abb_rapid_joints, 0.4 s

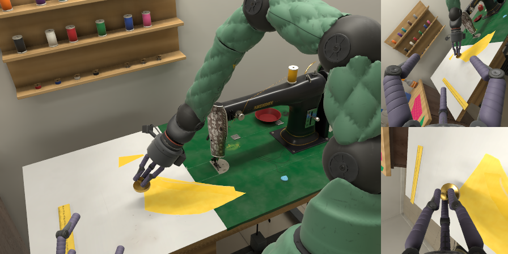R joints 30 15 43 90 84 18 65, 547 -298 91, 55 32 -77, 10 -94 -32, 17. L joints 17 24 29 109 80 68 -3, 459 27 268, 22 -97 -7, -94 -19 -29, 102. Torso joints 238. Camera 119 334 793, 32 -75 -58, -93 -35 -6
T_ROB_R: MoveAbsJ [29.8,15.3,43.5,90.3,83.7,17.7,65.0], vmax, fine, tool0;
T_ROB_R: g_MoveTo 17.4;
T_ROB_L: MoveAbsJ [16.8,23.9,29.2,109.2,79.6,68.4,-3.1], vmax, fine, tool0;
T_ROB_L: g_MoveTo 102.0;
Set_torso [237.8];

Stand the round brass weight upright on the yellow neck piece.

T_ROB_R: MoveAbsJ [42.1,2.8,58.7,93.1,90.6,22.9,47.7], vmax, fine, tool0;
T_ROB_R: g_MoveTo 0.4;
T_ROB_L: MoveAbsJ [16.7,24.0,29.2,109.2,79.7,68.3,-3.0], vmax, fine, tool0;
